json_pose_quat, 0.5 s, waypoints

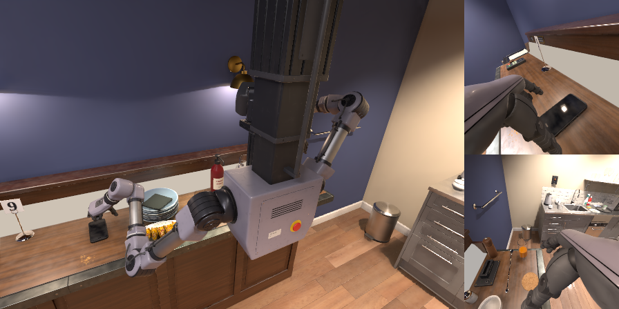R 379 -441 376, 43 -16 -89, -41 -91 -4, 96, tips 15 -12 123, 26 105 124, 5 106 125, -16 106 122, -40 102 103. L 514 546 126, 29 -1 -96, -17 -98 -4, 69, tips 15 10 124, 26 -103 125, 5 -43 74, -11 -40 66, -27 -38 59. Base. Camera -523 451 864, 79 -44 -41, -47 -88 5
{"right": {"position": [0.379, -0.441, 0.376], "rotation": [0.032, 0.948, -0.211, 0.236], "gripper": 0.096, "thumb": [0.015, -0.012, 0.123], "index": [0.026, 0.105, 0.124], "middle": [0.005, 0.106, 0.125], "ring": [-0.016, 0.106, 0.122], "little": [-0.040, 0.102, 0.103]}, "left": {"position": [0.514, 0.546, 0.126], "rotation": [0.007, -0.986, 0.088, -0.144], "gripper": 0.069, "thumb": [0.015, 0.010, 0.124], "index": [0.026, -0.103, 0.125], "middle": [0.005, -0.043, 0.074], "ring": [-0.011, -0.040, 0.066], "little": [-0.027, -0.038, 0.059]}, "base": [0.000, 0.000, 0.000]}

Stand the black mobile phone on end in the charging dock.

{"left": {"position": [0.505, 0.577, 0.064], "rotation": [0.009, -0.982, -0.087, -0.170], "middle": [0.005, -0.043, 0.075], "ring": [-0.011, -0.040, 0.067]}}
